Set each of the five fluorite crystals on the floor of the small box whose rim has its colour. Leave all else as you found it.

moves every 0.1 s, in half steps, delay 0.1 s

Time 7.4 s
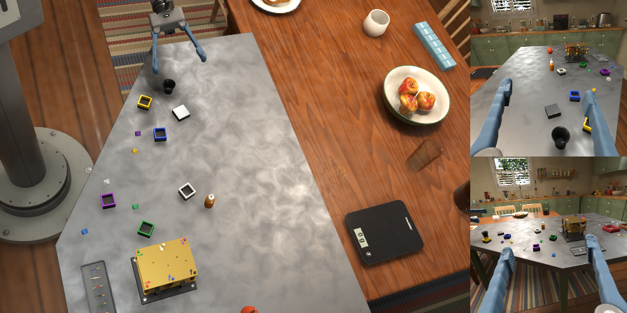C560 R415789362599507514514489402124e304821412 L518796481533518407407521471124e434801595

hold
L500500498
L497500494501502496500
L491498485501506492500
L485496472502512486500
L481492461503516479500
L475488447505522471500
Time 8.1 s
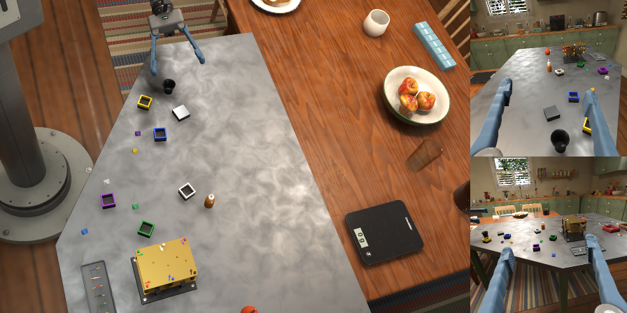C560 R415789362599507514514489402124e304821412 L517796478530517406407526475124e435802594

L466486439506526463500e540524471
L458482428507532454500e547528464
L449480421505536446500
L441476414504540439500
L433474412503544431500
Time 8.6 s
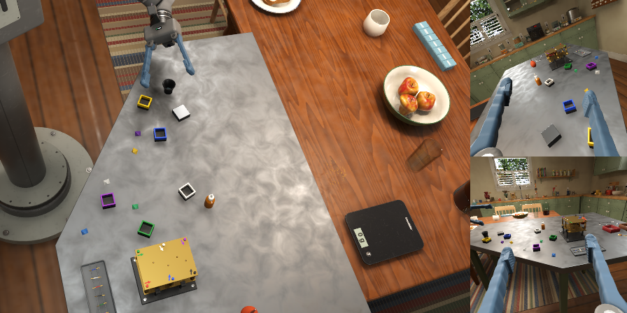C560 R415789362599507514514489402124e304821412 L508793464514514402417555496124e444807588

L424470409500548423500
L416470410498552415500e581520438
L407476414497554407500e584518431
L398484420496558401500e585512427
L391494427495562393500e589504425
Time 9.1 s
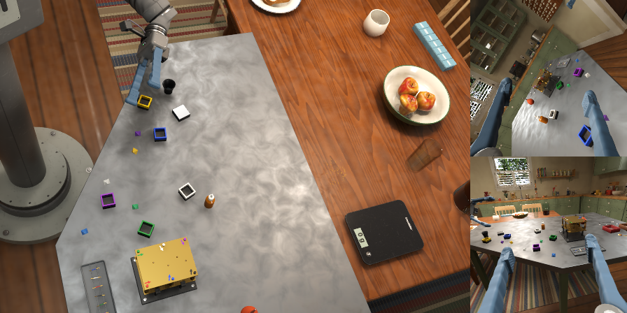C560 R415789362599507513514489402124e304821412 L491787445487514402466592518124e460812576

L390502435492566388500
L394510445489568384500
L400516458484572381500
L408524469482576379500e595466424
L422532480480578378500e594456428
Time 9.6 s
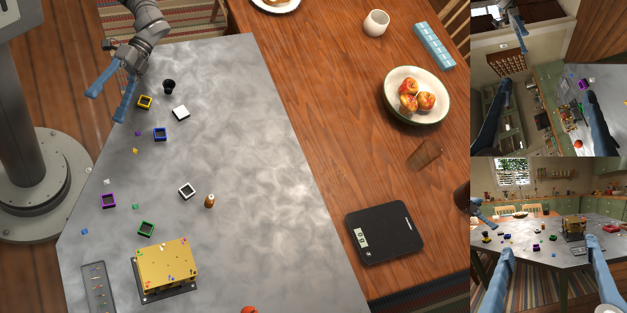C560 R415789362599507513514489402124e304821412 L469788432459531414553585505124e478812559

L436538490480582378500e592446430
L453542500480584380500e586442433
L471544509481586382500e581436436
L490546514481588386500e573430441
L507544519484590389500e569426448
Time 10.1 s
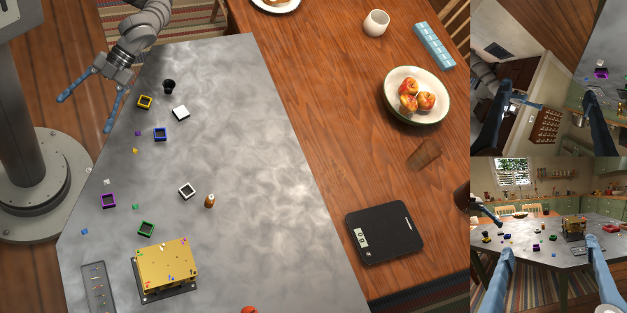C560 R415789362599507513514489402124e304821412 L457796431454561435586511450124e496801545

L524542522489588394500e563422453
L538536524494586400500e556420458
L549532526497584405500e551420463
L559524527502582411500e543422469
L565518528507578418500e539424475
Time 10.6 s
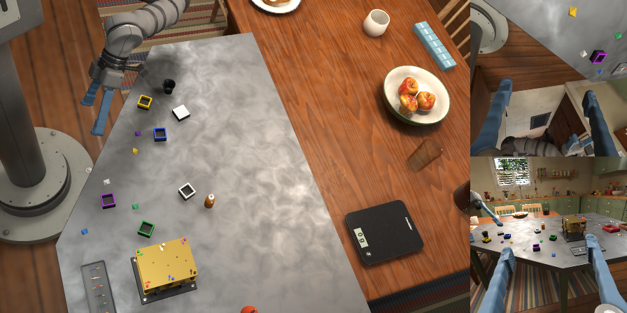C560 R415789362599507513514489402124e304821412 L463805435475585454525460412124e509786535

L569510527510574423500e533428478
L569504525513568431500e528430483
L569500525514562437500e522436488
L564496522515556445500e519442491
L560492521516548451500e515448493
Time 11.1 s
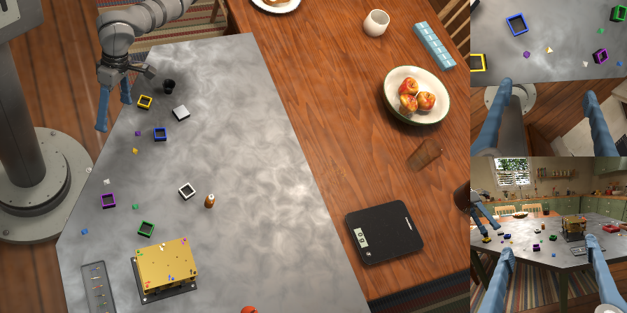C560 R415789362599507514514489402124e304821412 L478806441504594467458471414124e516771531

L554490518516540459500e512456496
L547490517515534465500e510462498
L539492514512528472500e506470499
L528492510509520478500e504476499
L519494507506512487500
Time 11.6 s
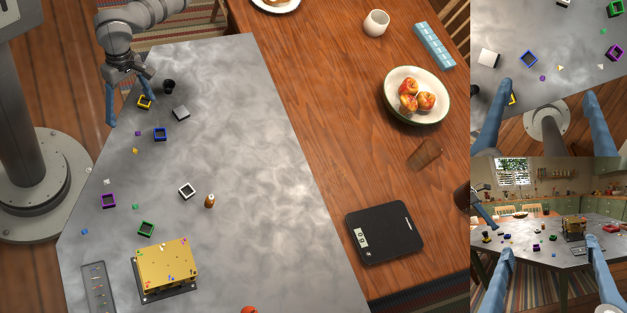C560 R415789362599507514514489402124e304821412 L488805445521594473430495428124e518761531

L511496502505506493500
L504498501
hold
hold
L500504500500500500460
L505522493500500500460
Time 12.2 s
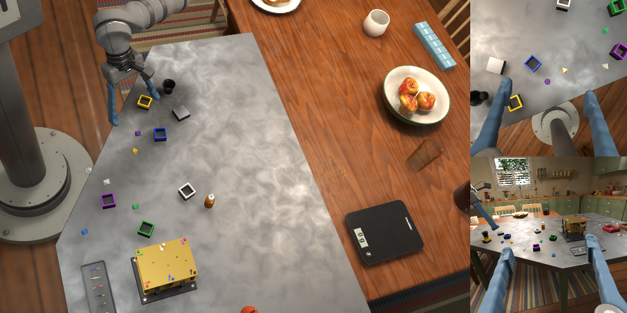C560 R415789362599507514514489402124e304821412 L490804445525593474427500431124e519759530

L512544486498500500460
L519570479
L522586476
L519582481498502500460
L512566488498502500460
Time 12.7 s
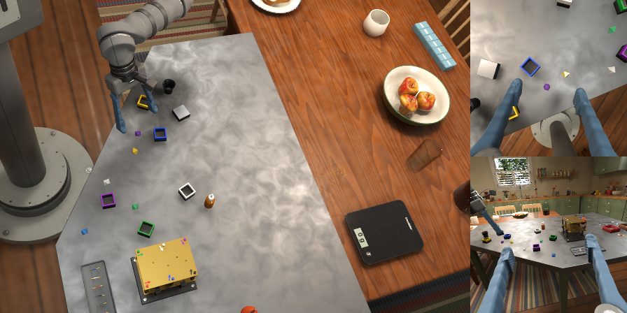C560 R415789362599507514514489402124e304821412 L492814442524594474427500431085e517767531

L507540495498500498460
L502518498500500498460
L500506500500500498460
L500500500500500500466
hold
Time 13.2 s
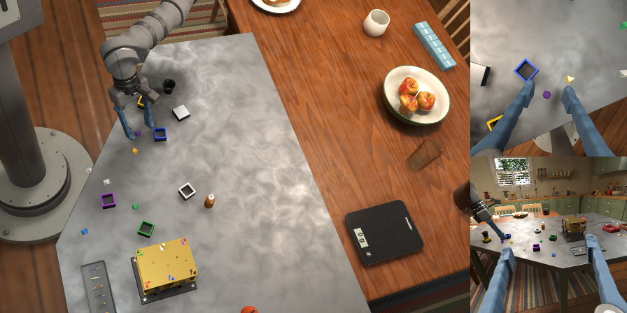C560 R415789362599507514514489402124e304821412 L494822441525593474427500432044e515772532

hold
L500500500
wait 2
L500518500
L500536500
L500542500
